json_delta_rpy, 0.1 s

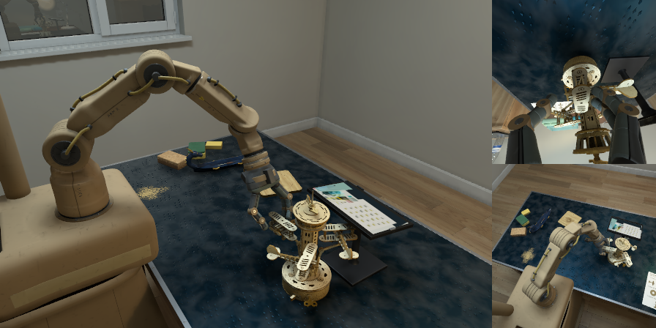R 417 -219 897, 7 -45 -89, 100 4 6, 47, tips 0 -31 122, 10 30 123, -10 31 124. Camera -6 -786 1399, 47 76 -46, 85 -53 -1

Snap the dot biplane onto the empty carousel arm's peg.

{"arm": {"position": {"x": -0.1, "y": 0.0, "z": 0.7}}}
